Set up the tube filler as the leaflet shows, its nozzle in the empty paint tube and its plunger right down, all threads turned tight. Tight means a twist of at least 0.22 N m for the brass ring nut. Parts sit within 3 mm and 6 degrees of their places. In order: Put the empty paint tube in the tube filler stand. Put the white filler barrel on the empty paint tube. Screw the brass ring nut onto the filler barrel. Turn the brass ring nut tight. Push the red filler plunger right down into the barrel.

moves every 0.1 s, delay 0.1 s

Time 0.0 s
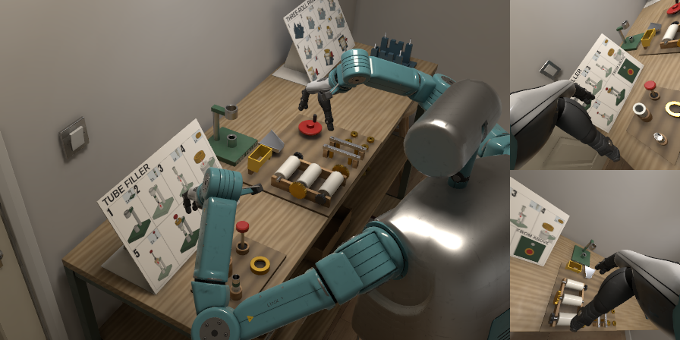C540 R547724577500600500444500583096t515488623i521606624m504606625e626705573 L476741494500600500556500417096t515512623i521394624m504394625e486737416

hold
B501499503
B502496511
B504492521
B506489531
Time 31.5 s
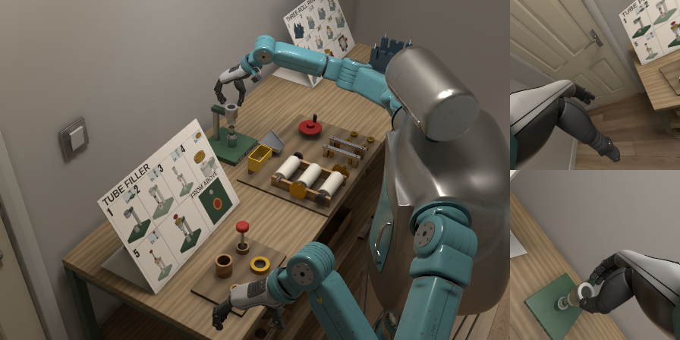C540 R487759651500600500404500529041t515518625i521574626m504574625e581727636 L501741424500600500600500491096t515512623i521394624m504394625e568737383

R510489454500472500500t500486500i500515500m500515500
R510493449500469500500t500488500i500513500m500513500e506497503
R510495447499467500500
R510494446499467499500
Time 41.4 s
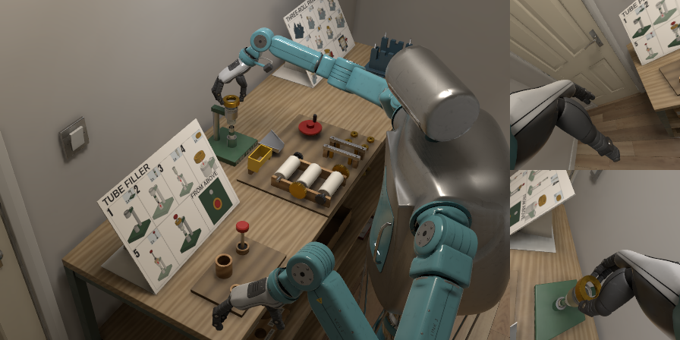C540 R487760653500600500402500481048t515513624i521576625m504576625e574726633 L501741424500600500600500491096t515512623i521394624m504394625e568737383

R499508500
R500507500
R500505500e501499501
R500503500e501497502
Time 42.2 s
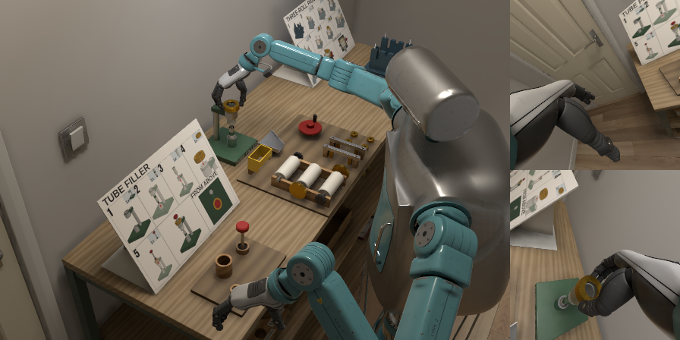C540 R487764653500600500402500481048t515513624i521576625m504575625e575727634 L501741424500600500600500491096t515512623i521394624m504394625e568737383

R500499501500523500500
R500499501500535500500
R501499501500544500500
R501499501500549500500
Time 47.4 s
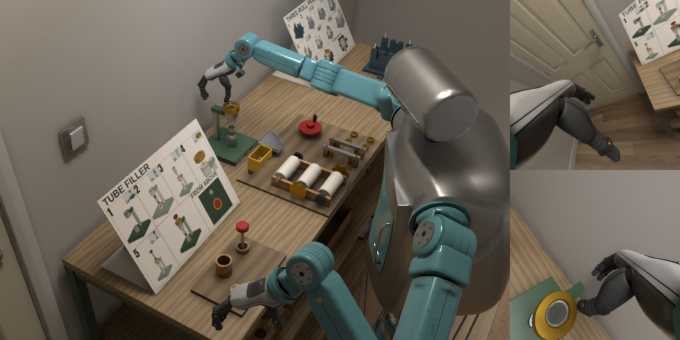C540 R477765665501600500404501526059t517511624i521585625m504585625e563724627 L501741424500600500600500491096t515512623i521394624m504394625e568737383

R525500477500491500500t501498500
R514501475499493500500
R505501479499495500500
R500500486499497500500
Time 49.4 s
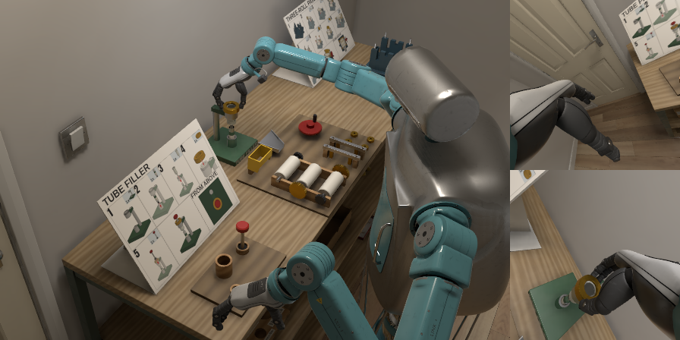C540 R487765653500600500401500510048t515516624i521579625m504578625e580728635 L501741424500600500600500491096t515512623i521394624m504394625e568737383

R499501500500515500500
R499501500500526500500i499487498
R499501500500535500500
R499501500500541500500e492500496
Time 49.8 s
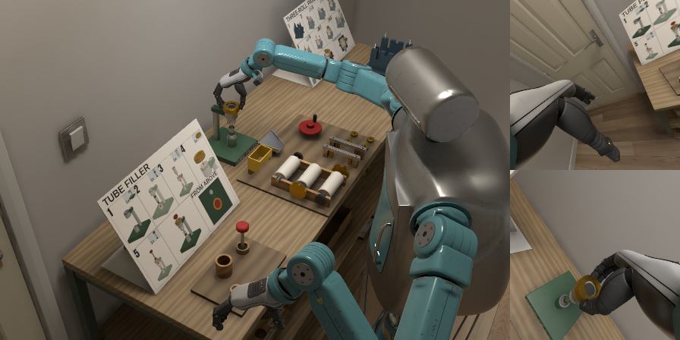C540 R487765653500600500405500530047t514516624i521578625m504578625e580729636 L502741424500600500600500491096t515512623i521394624m504394625e568737383

R499501500500544500500
R499501500500544500500
R499501501500544500500
R499501501500545500500
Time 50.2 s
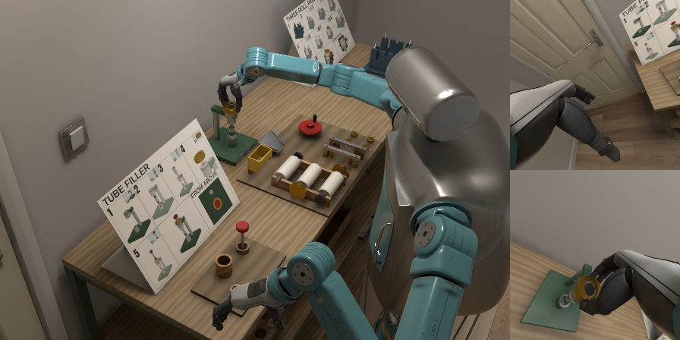C540 R487765653500600500440500580047t514516624i521578625m504578625e574730632 L502741424500600500600500491096t515512623i521394624m504394625e568737383

R500501501501545500500t504520497
R500501501501540499500
R501501500500530499500t509520497
R500501500500520500500
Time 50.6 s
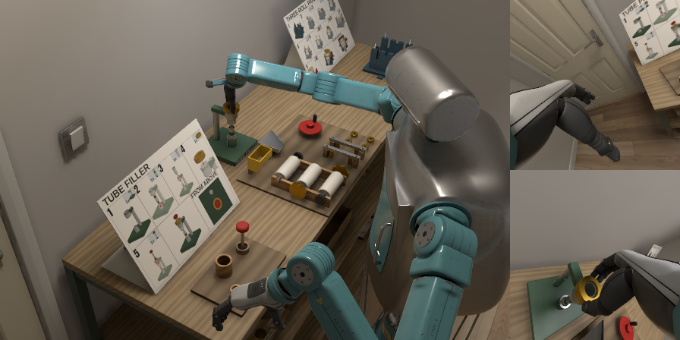C540 R487765653500600500498500600047t508515624i522577625m504577625e560730622 L501741424500600500600500491096t515512623i521394624m504394625e568737383

R500501500500513500500t514520497
R500500500500498500500
Rt516520497
hold
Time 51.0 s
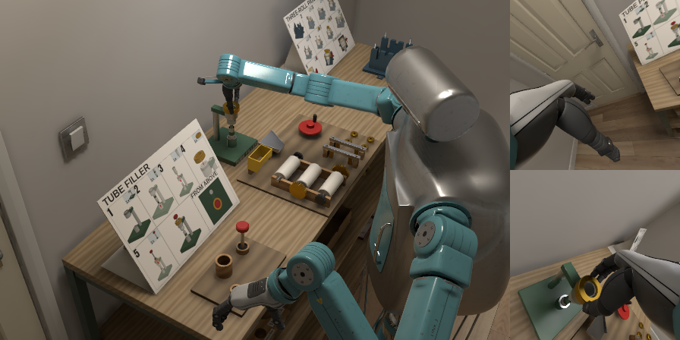C540 R487765653500600500513500599047t508515624i522577625m504577625e556729619 L501741424500600500600500491096t515512623i521394624m504394625e568737383

hold
hold
Rt511517498i498491499m500496499
R498499500t504506500i499496500m500498500
Rt500499500i500501500m500501500
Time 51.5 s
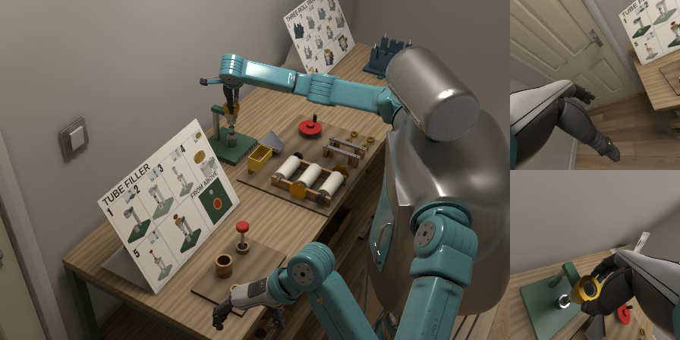C540 R487765653500600500510500599048t510515624i522578625m504577625e557730620 L502741424500600500600500491096t515512623i521394624m504394625e568737383

R499499500t500499500i500501500m500501500
R499490499t501499500i500502500m500502500
R500479495500497500500t501498500i500502500m500502500
R501476481500486500500t501495500i500505500m500505500
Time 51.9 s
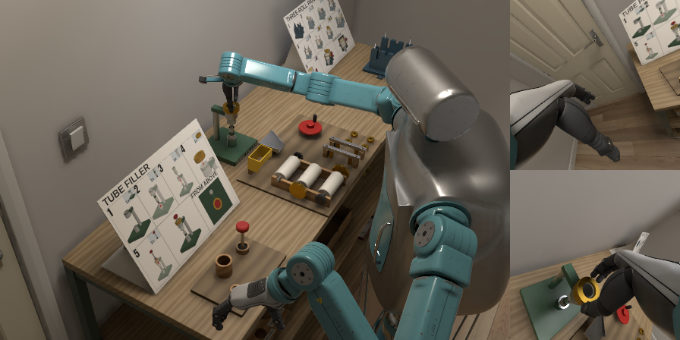C540 R487762653499600500511500599052t510513624i522579625m504579626e556729620 L501741424500600500600500491096t515512623i521394624m504394625e568737383

R502480466500474500500t503496500m500505500
R503486457500466500500t504498500i499503500
R503489452499462499500t504500500
R503491450499461499500e518501513
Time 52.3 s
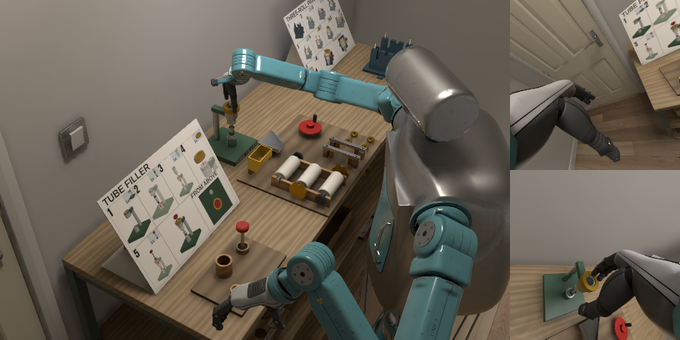C540 R487754638499600501471499596060t513509624i522584625m504584626e562730625 L501741424500600500600500491096t515512623i521394624m504394625e568737383

R503492449499461499500
R504493447499461499500
R504493446499462500500
R504496446499465500500
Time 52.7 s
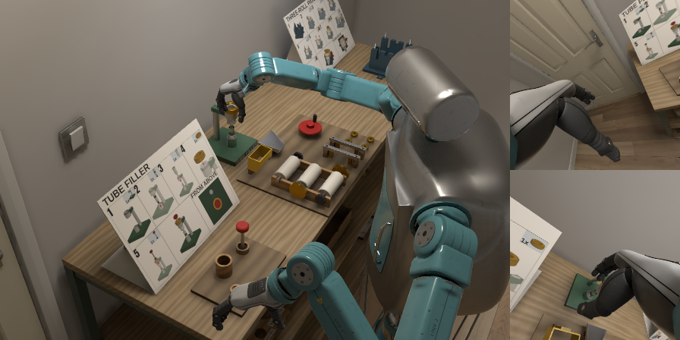C540 R489750616500600500424500565060t515509624i521584625m504584626e568731629 L501741424500600500600500491096t515512623i521394624m504394625e568737383

R504499445499468499500
R505502444499472499500
R505505444499477500500e490505491
R505508445499482500500
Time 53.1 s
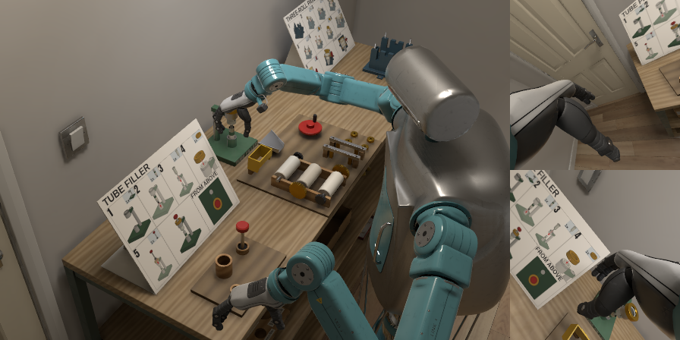C540 R490750593500600500404500527060t515509624i521584625m504584626e567733627 L501741424500600500600500491096t515512623i521394624m504394625e568737383

R506510446500485500500
R506513447500490500500
R506515448499494500500
R506517448499497500500
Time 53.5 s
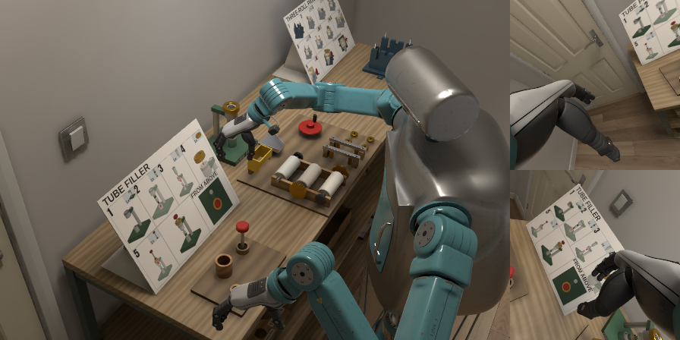C540 R493755570500600500400500508060t515509624i521584625m504584625e561737620 L501741424500600500600500491096t515512623i521394624m504394625e568737383

R507519449
R507519449
R506519451
R506519457e487510470
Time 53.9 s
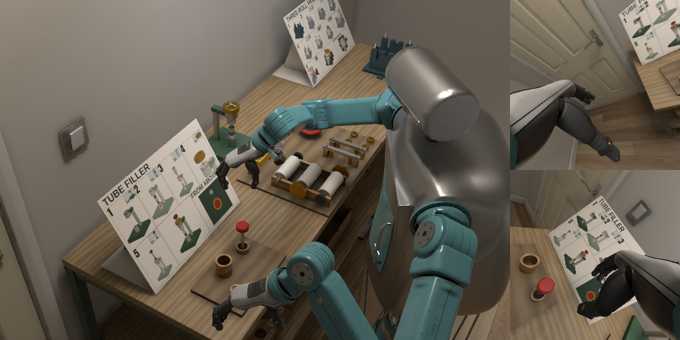C540 R495763548500600500400500506060t515509624i521584625m504584625e553743608 L501741424500600500600500491096t515512623i521394624m504394625e568737383

R505519464
R503519475
R502519485
R501513494
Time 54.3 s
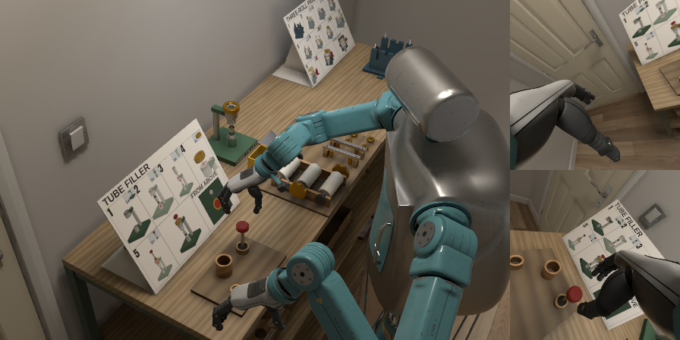C540 R497771534500600500400500506060t515509624i521584625m504584626e549748597 L501741424500600500600500491096t515512623i521394624m504394625e568737383

R500507499
hold
hold
hold
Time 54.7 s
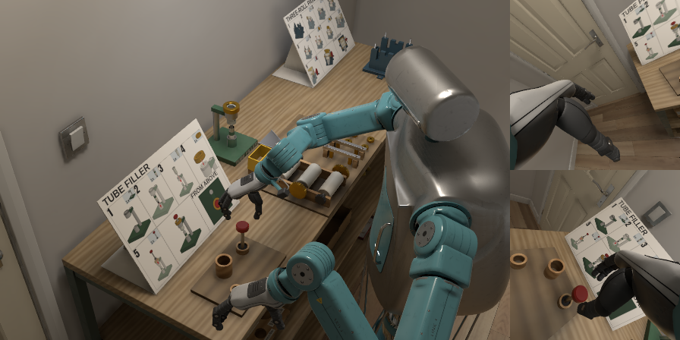C540 R497774533500600499400500506060t515509624i521584625m504584626e550749596 L501741424500600500600500491096t515512623i521394624m504394625e568737383

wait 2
R501507499t501505500i500495500m500495500
R501515499
R501519499t500505500i500495500m500495500
R500517500t500502500i500499500m500499500
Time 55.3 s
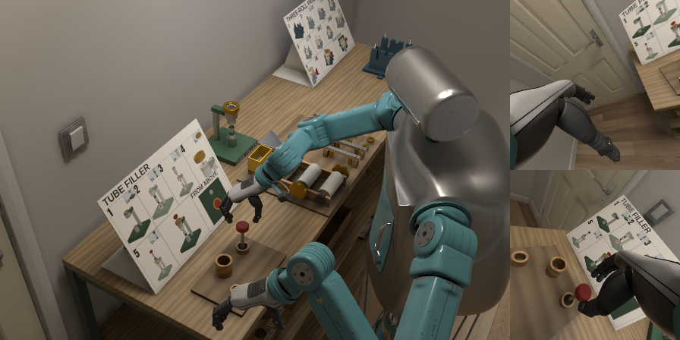C540 R497778533500600499400500506052t515513624i521580626m504580626e551751596 L501741424500600500600500491096t515512623i521394624m504394625e568737383

R500513500t500508499i500495499m500497499
R500510500t500501500i500499500m500499500
Rt500506500i500495500m500497500
R500502500t500498500i500501500m500500501
